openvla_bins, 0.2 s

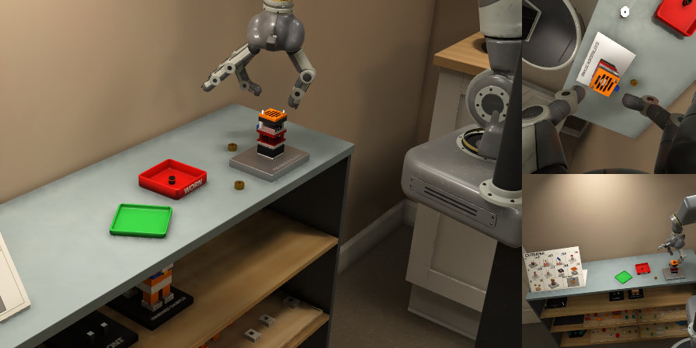R 19 -161 1655, -8 89 45, -98 -15 12, 54, tips 0 -49 174, 30 125 156, 0 29 160, -30 125 157. Camera 757, 6 -89 -45

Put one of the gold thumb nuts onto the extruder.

123 124 131 126 159 143 66 128 134 120 128 128 128 128 128 128 128 128 128
